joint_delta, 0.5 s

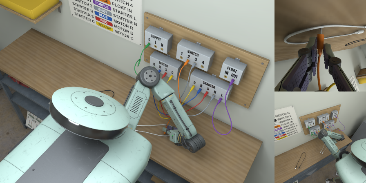R joints -16 113 111 132 -93 -113 26, 560 -61 43, 31 75 -59, -75 57 32, 11. Torso joints 621. Base. Camera -239 -437 1410, 52 37 -77, 56 -83 -1

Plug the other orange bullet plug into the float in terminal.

R438518379554419533438489 B500500500
